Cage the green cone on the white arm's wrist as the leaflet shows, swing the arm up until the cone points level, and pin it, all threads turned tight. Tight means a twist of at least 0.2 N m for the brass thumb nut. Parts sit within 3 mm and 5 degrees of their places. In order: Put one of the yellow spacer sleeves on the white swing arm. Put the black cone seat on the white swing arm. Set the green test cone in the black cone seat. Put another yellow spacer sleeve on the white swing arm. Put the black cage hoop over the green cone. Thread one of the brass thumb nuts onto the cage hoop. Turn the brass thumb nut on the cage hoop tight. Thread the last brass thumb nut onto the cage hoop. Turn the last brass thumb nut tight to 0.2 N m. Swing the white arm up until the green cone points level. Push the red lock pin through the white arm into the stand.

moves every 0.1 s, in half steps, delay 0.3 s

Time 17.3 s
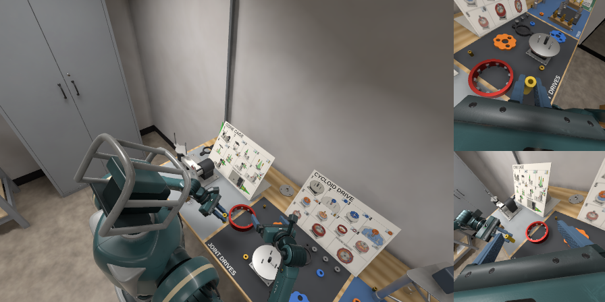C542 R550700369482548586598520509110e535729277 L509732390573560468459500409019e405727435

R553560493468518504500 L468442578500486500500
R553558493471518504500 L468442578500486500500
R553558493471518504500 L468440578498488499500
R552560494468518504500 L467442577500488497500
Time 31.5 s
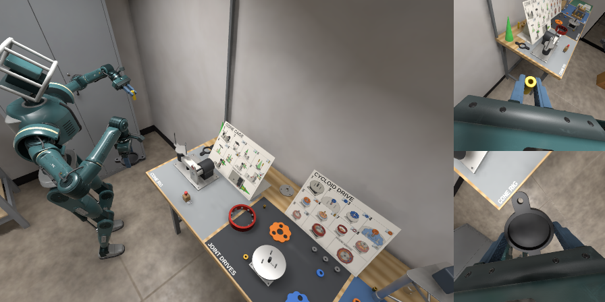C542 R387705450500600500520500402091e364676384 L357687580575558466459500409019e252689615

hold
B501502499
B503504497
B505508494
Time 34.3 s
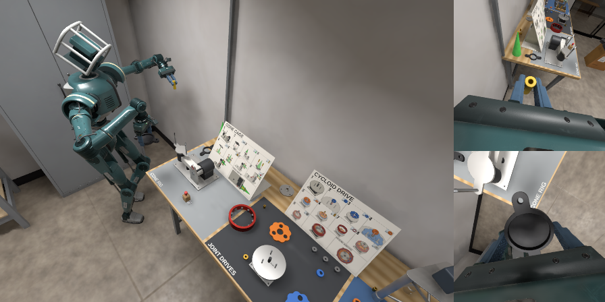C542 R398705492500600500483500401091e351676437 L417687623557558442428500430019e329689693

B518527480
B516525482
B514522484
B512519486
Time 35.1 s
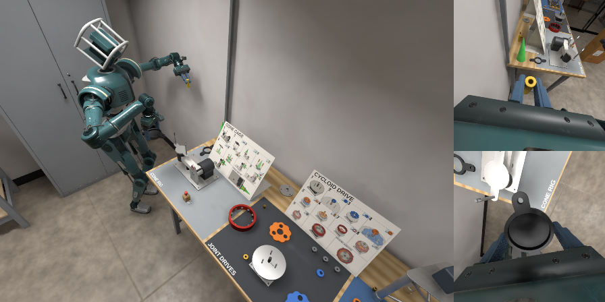C542 R404705502500600500472500404091e352676455 L438687631550558435421500439019e361689712

B502504498
hold
hold
hold
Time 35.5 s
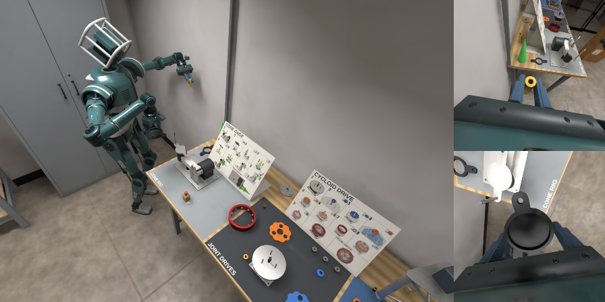C542 R405705505500600500469500405091e352676458 L443687633549558434419500441019e367689715

R517500503500508500500e513492504
R539500506500518500500e528484510
R558500509500526500500e543486517
R568500509500530500500e549484524 Le500496500
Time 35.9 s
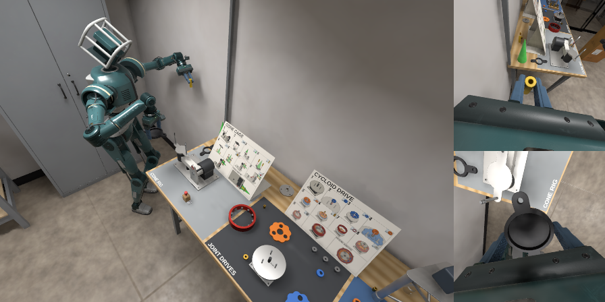C542 R406705505500600500469500405091e352676458 L443687633549558434419500441019e368689715

R575500510500534500500e555486529
R577498510500536500500e554488532 Le500502500
R575500510500534498500e548480533
R572502508500532498500e544480533
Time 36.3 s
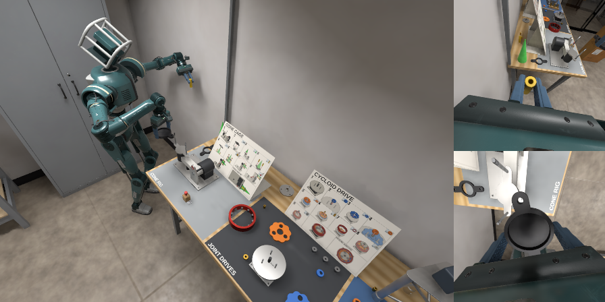C542 R419706507499600500450500414091e361672462 L443687633549558434419500441019e368689715

R560510508500526498500
R541520505500520500500
R523520502
R508516501500504500500
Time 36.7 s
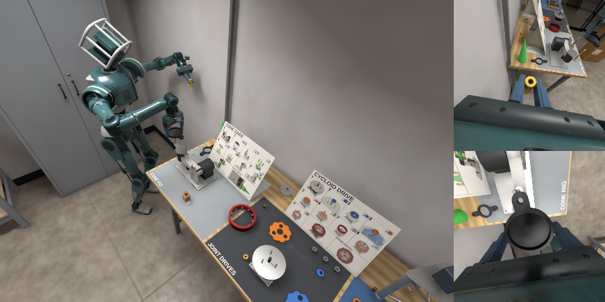C542 R435706509499600501430500429091e372669470 L443687633549558434419500441019e368689715

R500510500
R500506500
R500502500
hold
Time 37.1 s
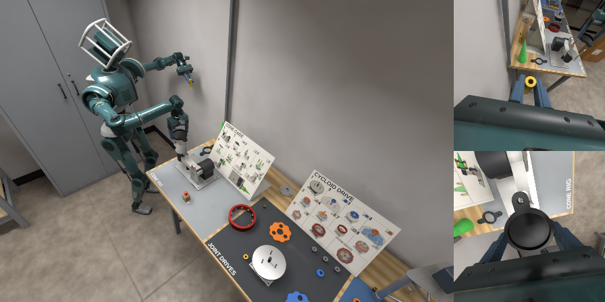C542 R439710509499600501425500434091e376670473 L443687633549558434419500441019e368690715

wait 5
R500502500
R500506500
R500508500500498498500
R500508500
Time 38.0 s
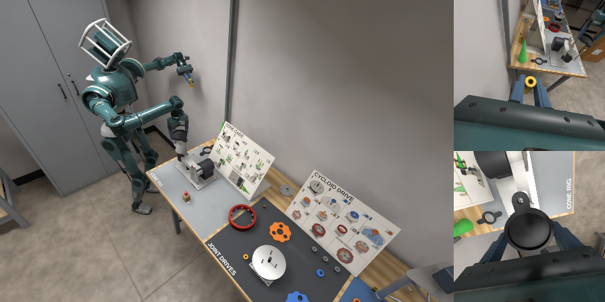C542 R439710509499600501425500434091e376670473 L443687633549558434419500441019e368690715

R500510500
R500510500
R500510500
R500508500
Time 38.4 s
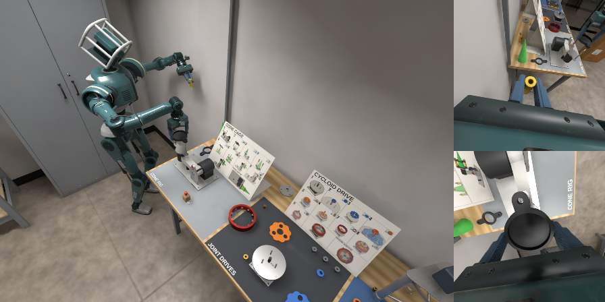C542 R440712509500600501425500433091e375671472 L443687633549558434419500441019e368690715

R500508500
R500508500
R500508500
hold
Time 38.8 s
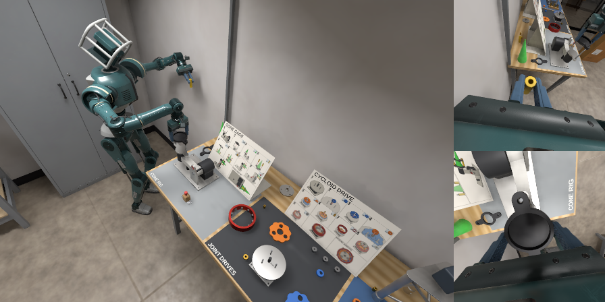C542 R439714509499600501425500433091e375672472 L443687633549558434419500441019e368690715

hold
R500498500
hold
R500512500
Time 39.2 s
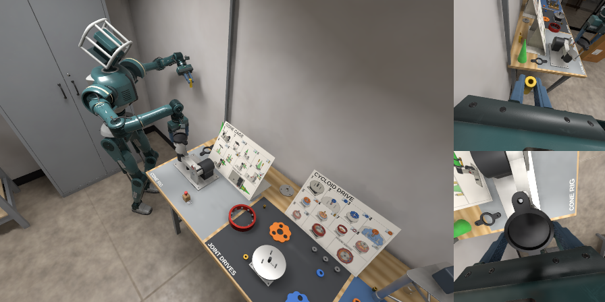C542 R440716509499600501425500433091e375672472 L443687633549558434419500441019e368690715

R500534500
R500552500
R500562500
R500564500
R500560500
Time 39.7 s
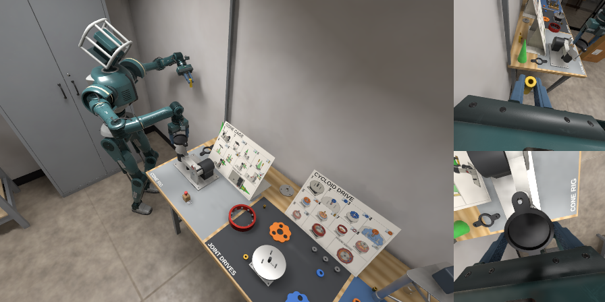C542 R440720509499600501425500433091e375674472 L443687633549558434419500441019e368690715

R500546500
R500530500
R500516500
R500508500
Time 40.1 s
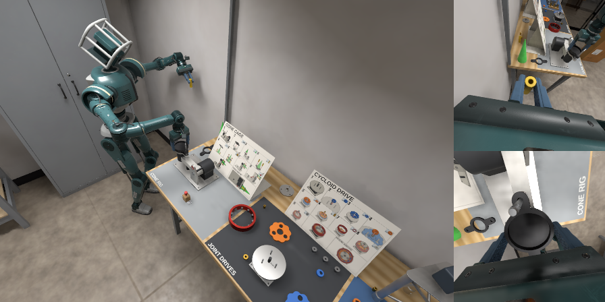C542 R440734509499600501425500433091e374679472 L443687633549558434419500441019e368690715

hold
hold
R500500500500500500511
hold
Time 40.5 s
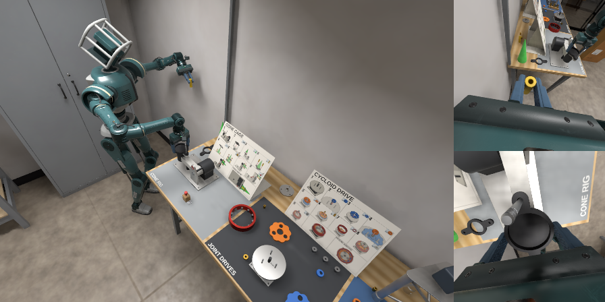C542 R440737509500600501425500433091e374681472 L443687633549558434419500441019e368690715

hold
hold
hold
hold
hold
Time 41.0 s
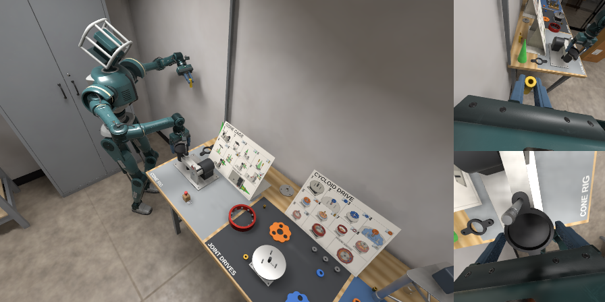C542 R440737509500600501425500433102e374681472 L443687633549558434419500441019e368690715

R500474500
R500446500
R500420500
R501408504500498500500
R510414513497494494500
R524434522496490488495
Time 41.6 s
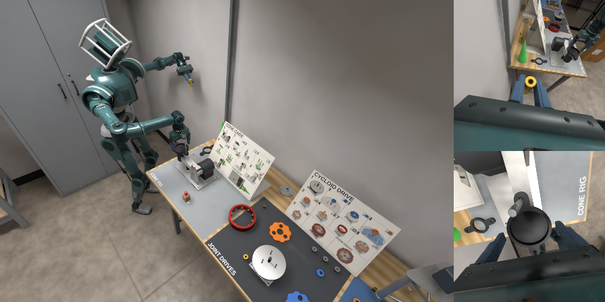C542 R440731509500600501425500433102e374679472 L443687633549558434419500441019e368690715

R536472535493482483500e521482519
R544506543492478477495e519494519 Le498492500
R547522551492476475500
R547524551492476475497
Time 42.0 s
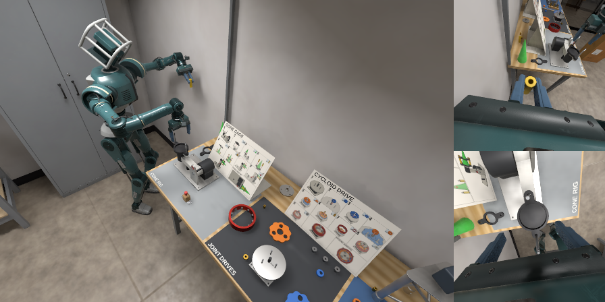C542 R442713512504600499428503430099e377672473 L443687633549558434419500441019e368690715

R547520551492476473500
R545520549492476473497
R547520551492476473500
R547520551492476475497
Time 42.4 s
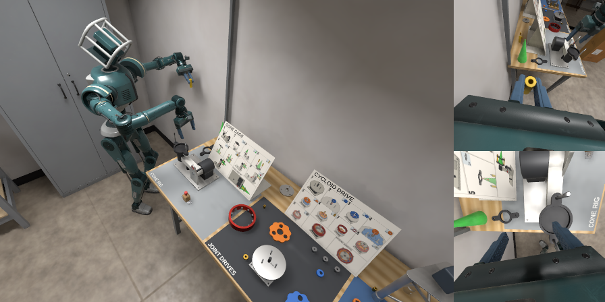C542 R452716522522597495443509419091e382672478 L443687633549558434419500441019e368689715

R547520551492476475500
R547518551492476473497
R545518549492476473500
R545518551492476473497
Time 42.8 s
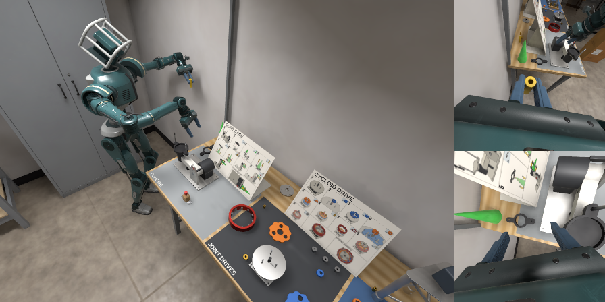C542 R462721534542591495461513409085e386675483 L443687633549558434419500441019e368689715

R545518551492476475500
R545518553492476475497
R545518551493476473500
R543516552492476473497e513518530
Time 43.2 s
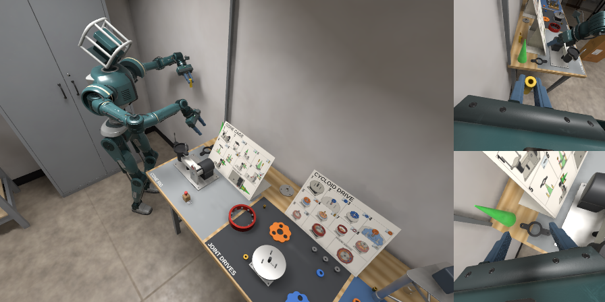C542 R472725545560580498481512403079e390679489 L443687633549558434419500441019e368689715

R543518554492476473500e514520534
R543516552492478475500e512522535
R535514541495482481500e509520529
R526510532495486485497e506514523
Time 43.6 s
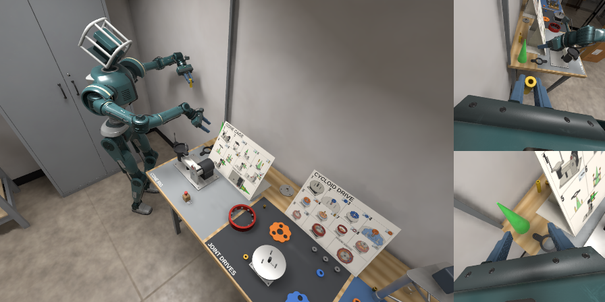C542 R482729557574567506502508400073e393684496 L443687633549558434419500441019e368688715

R517506519496490488500
R510504511499494492500
R505502505
R503500504
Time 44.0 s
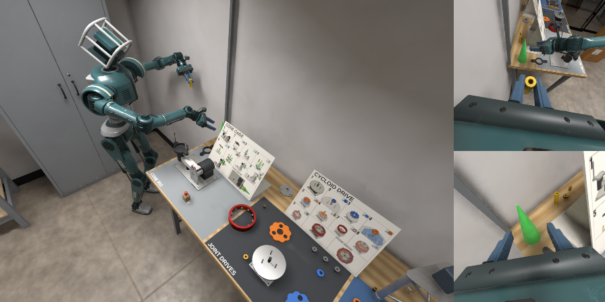C542 R490732567582556514516501401070e396687503 L443687633549558434419500441019e368689715

R502500500500500500500
R500500500
hold
hold
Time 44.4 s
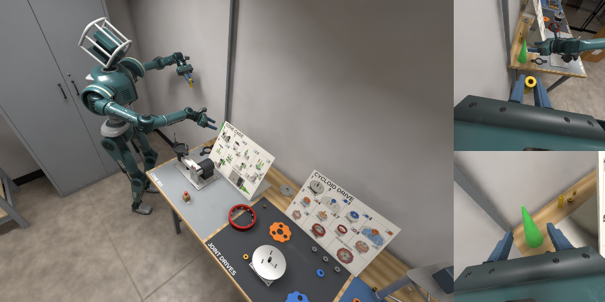C542 R491732568583553516519500402070e396689505 L443687633549558434419500441019e368688715

hold
R511514504
R524528508500500500495
R536540512
R543544513500498500491
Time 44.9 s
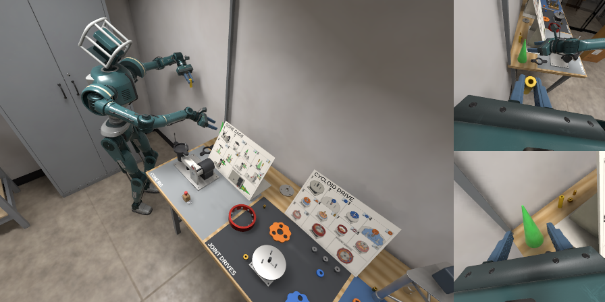C542 R492732568583553516519500402070e396689505 L443687633549558434419500441019e368688715

R542542511
R540540510500500500494
R536532508
R529526505
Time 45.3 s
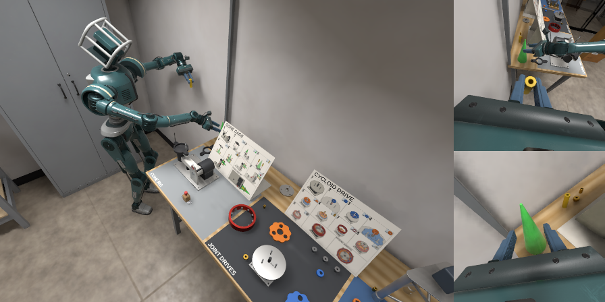C542 R500741571583553517520500402056e398693514 L443687633549558434419500441019e368688715

R517514503
hold
hold
hold
